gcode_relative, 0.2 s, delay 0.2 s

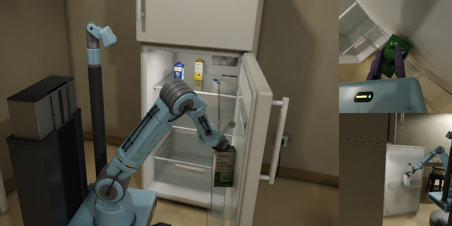R 474 380 709, 48 66 -59, 81 -58 0, 26. Base. Camera 416 -913 1401, -15 91 -39, 98 18 3

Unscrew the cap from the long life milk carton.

G91 G1 X0.0 Y0.0 Z0.0 A0.0 B0.1 C-0.4 S39.8
